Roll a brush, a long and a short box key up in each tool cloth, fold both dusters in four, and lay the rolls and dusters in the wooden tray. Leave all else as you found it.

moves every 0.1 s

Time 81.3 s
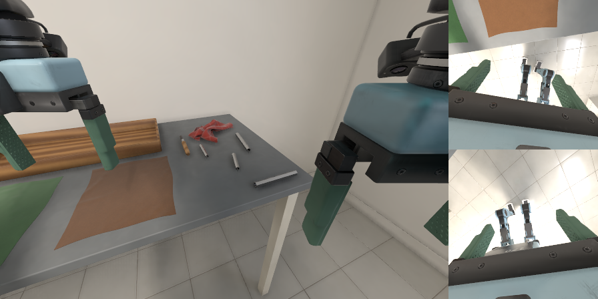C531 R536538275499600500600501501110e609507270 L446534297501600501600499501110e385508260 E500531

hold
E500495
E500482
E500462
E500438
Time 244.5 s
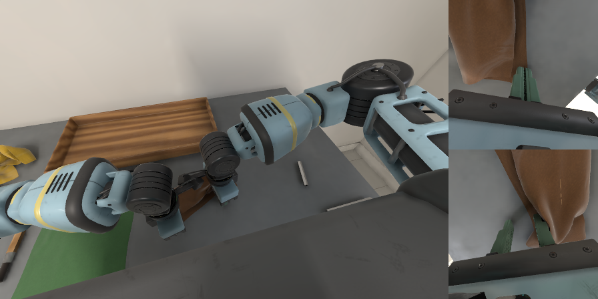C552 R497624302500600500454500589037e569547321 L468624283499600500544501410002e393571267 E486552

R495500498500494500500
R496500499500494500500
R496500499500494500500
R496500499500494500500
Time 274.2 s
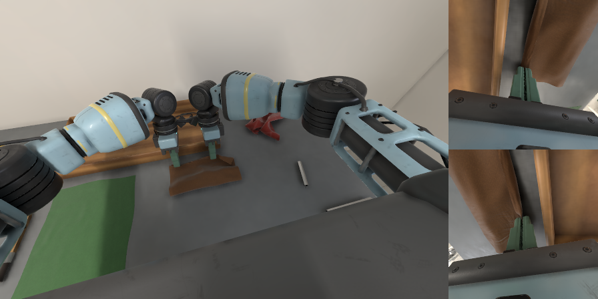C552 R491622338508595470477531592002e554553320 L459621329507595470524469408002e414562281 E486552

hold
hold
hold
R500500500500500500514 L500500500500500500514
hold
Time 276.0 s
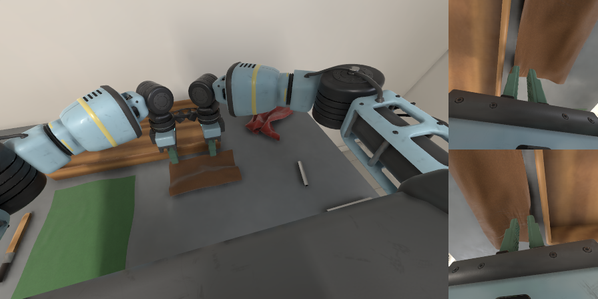C552 R491616339504598483476518595016e558548321 L458615331504599483524483405016e409559280 E486552

R501481501510501502500 L499481500509500502500
R500481499509500502500 L500481499509500502500
R500483498508500502500 L500483498509500502500
R500486498507500502500 L500485499507500502500
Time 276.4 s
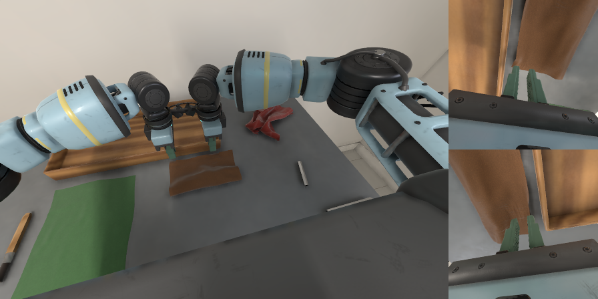C552 R491608339501600497476504597016e563542321 L458607331501600497525497403016e404554279 E486552

R500489499505500501500 L501490499505500501500
R500495500 L500495500
R500498500
R500500500500500500500
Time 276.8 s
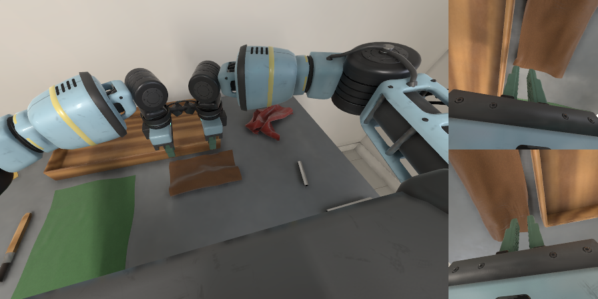C552 R491606339500600500476500597016e565540321 L458605331500600500525500403016e402552278 E486552

hold
R500500499500500501540 L501500499500500500540
R501501496500500501540 L504501497500500500540
R503502493500500501540 L507502494500500500540
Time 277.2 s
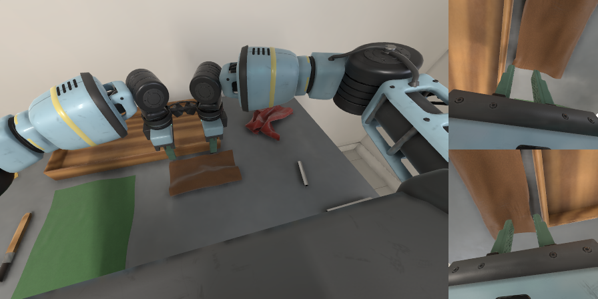C552 R491606338499600500476500597043e566540321 L459605330500600500525500403038e403552278 E486552

R505503489500500501540 L510503489500500499540
R506503485499500502532 L513503486500500498537
R506504483499500502500 L514504485501500498500
R507504483500500502500 L514504485501500498500
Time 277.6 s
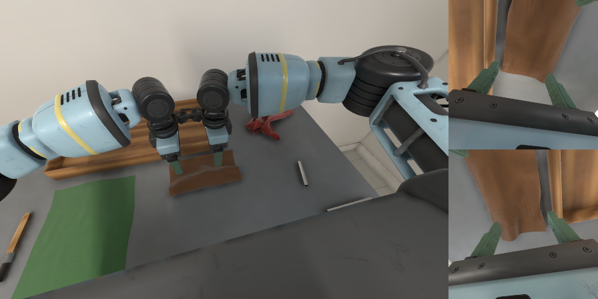C552 R494608331496600499476500597082e570541321 L465607324503600501524501403082e402554278 E486552

R507504483499500502500 L514504485500500498500
R506504484499500502500e510499499 L514504485500500498500
R505506484 L514506485500500498500
R505508485500500502500 L511508486500500498500e500504499
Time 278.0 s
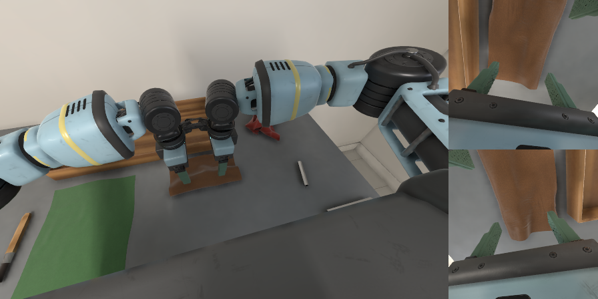C552 R496610324494600499476499597082e575541321 L471609317506600502525500403082e402557277 E486552

R504513486 L508512487e499505498
R504516489 L504516490e499508497
R502519494 L502520494e500510497
R500519497 L501519497
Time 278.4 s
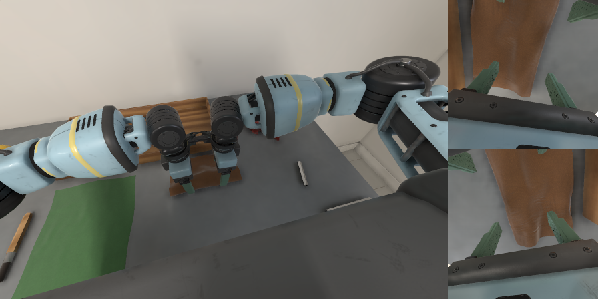C552 R497618320493600499476499597082e577545320 L473617314506600502525500403082e402560276 E486552

R500517499 L500516499
R500511500 L500512500
R500506500 L500506500
hold
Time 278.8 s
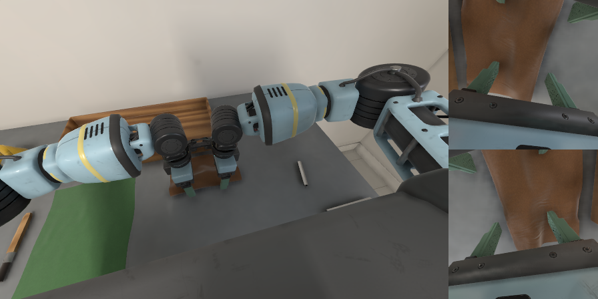C552 R497622320493600499476499597082e576548320 L473621314506600501525500403082e403563276 E486552

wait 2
L500501500
R500501500 L500502500
R500503500 L499503500
R500504500499500499500 L500503500
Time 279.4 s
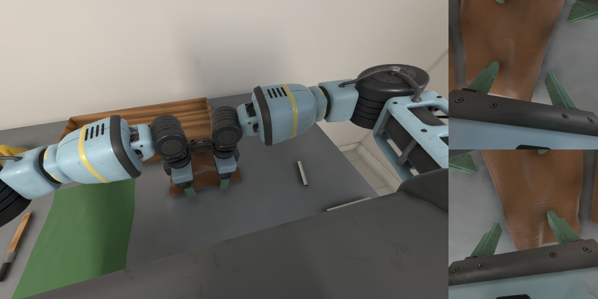C552 R497623320493600499476499597082e576548320 L473622314506600502525500403082e402564276 E486552

R500503500 L500503500500500499500
R500503500 L500503500
L500503500
hold
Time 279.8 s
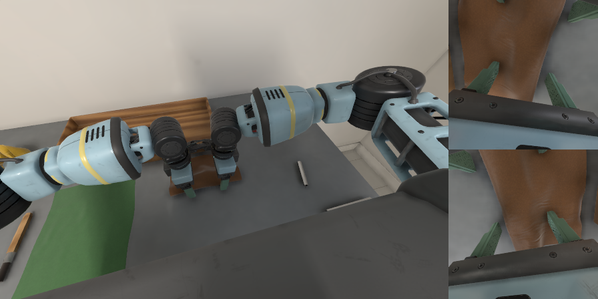C552 R497624320494600498476500597082e576549320 L473623314507600502525500403082e402564275 E486552

L500500500
hold
hold
R499500500500500500497 L500500500500500500497
hold
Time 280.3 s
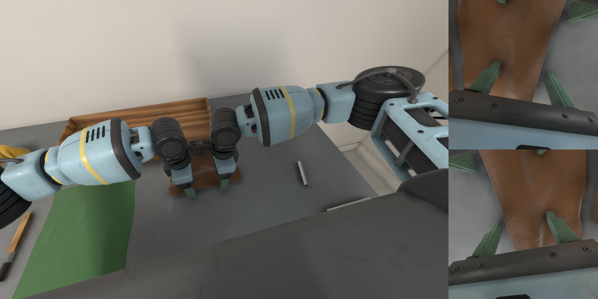C552 R497624320494600498476500597079e575549320 L473623314507600502525500403079e402564275 E486552

R500500500500500500497 L500500500500500500497
hold
R500500500500500500497 L500500500500500500497
hold
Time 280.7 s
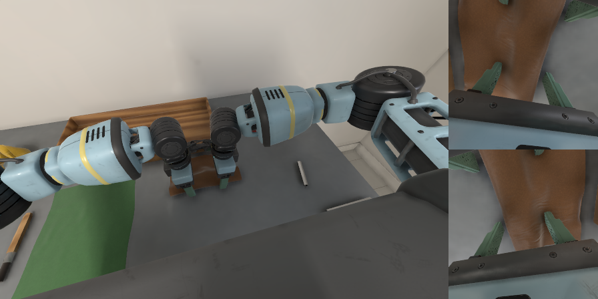C552 R497624320494600498476500597073e575549320 L473623314507600502525500403073e402564275 E486552

R500500500500500500497 L500500500500500500497
hold
R500500500500500500497 L500500500500500500497
hold
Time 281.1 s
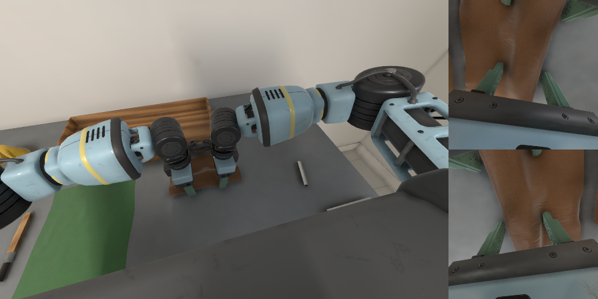C552 R497624320494600498476500597067e575549320 L473623314507600502525500403067e402564275 E486552

R500500500500500500497 L500500500500500500497
hold
R500500500500500500497 L500500500500500500497
hold
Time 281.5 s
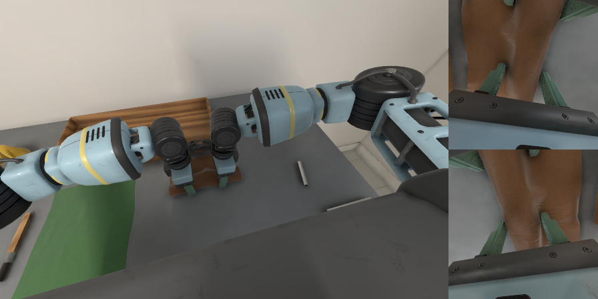C552 R497624320494600498476500597061e575549320 L473623314507600502525500403061e402564275 E486552

R500500500500500500497 L500500500500500500497
hold
R500500500500500500497 L500500500500500500497
hold
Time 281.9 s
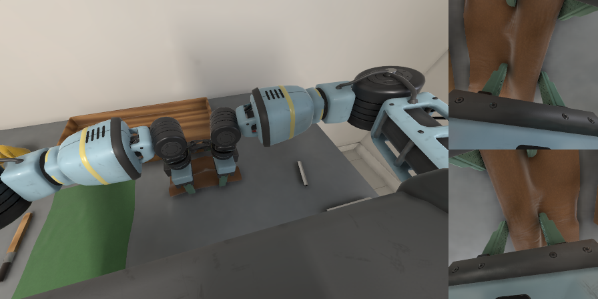C552 R497624320494600498476500597055e575549320 L473623314507600502525500403056e402564275 E486552

R500500500500500500497 L500500500500500500497
hold
R500500500500500500497 L500500500500500500497
hold
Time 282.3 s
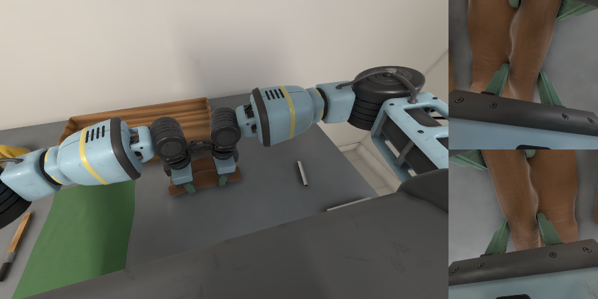C552 R497624320494600498476500597049e575549320 L473623314507600502525500403050e402564275 E486552

R500500500500500500497 L500501500500500500497
hold
R500500500500500500497 L500500500500500500497
L500500500
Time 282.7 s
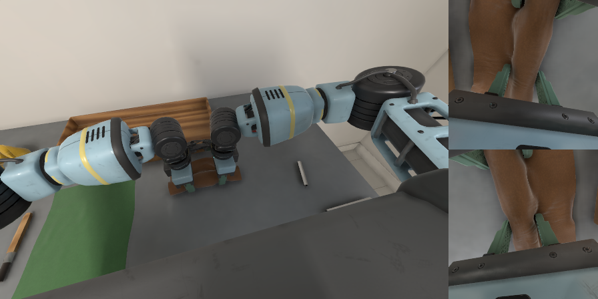C552 R497624320494600498476500597043e575549320 L473623314507600502525500403044e402564275 E486552

R500500500500500500497 L500500500500500500497
hold
R500501500500500500497 L500500500500500500497
hold
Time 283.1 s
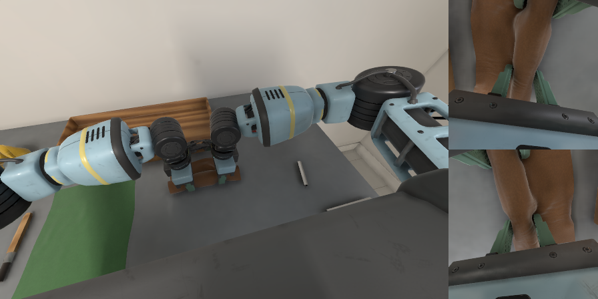C552 R497624320494600498476501597037e575549320 L473623314507600502525500403039e402564275 E486552

R500500500500500500497 L500500500500500500497
hold
R500500500500500500497 L500500500500500500497
hold
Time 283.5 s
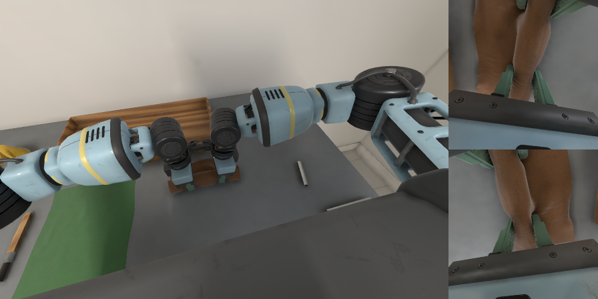C552 R497624320494600498476501597031e575549320 L473623314507600502525500403033e402564275 E486552

R500500500500500500497 L500500500500500500497
hold
R500500500500500500497 L500500500500500500497
hold
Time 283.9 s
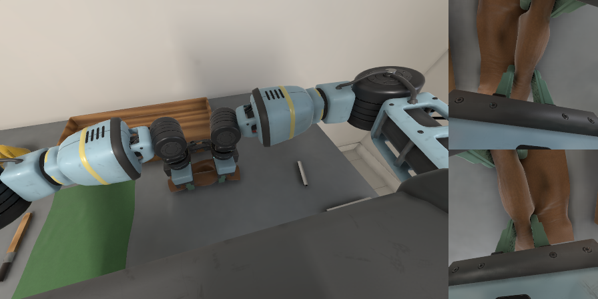C552 R497624320494600498475501597026e575549320 L472623314507600502525500403030e402564275 E486552

R500500501500500500497
L500500499499501500496
L500500499499501500509
hold
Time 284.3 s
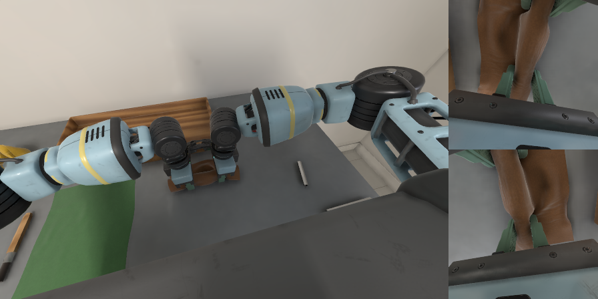C552 R497624320494600498475501597024e575549320 L472623314507600502525500403031e402564275 E486552

hold
L501500500500500500500
hold
hold
L500500499
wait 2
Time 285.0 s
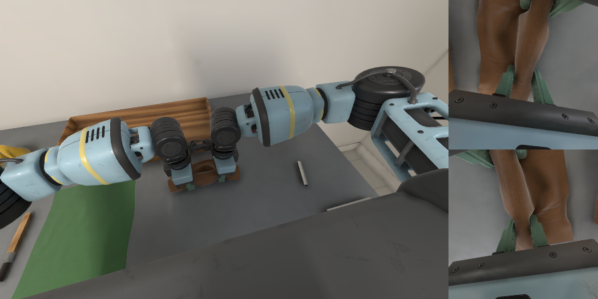C552 R497624320494600498475501597024e575549320 L473623314507600502525500403031e402564275 E486552

R500498500501500500497 L500498500
R500496501501500500496 L500496501
R500493501 L500493501
R499491501 L500491500500501500500
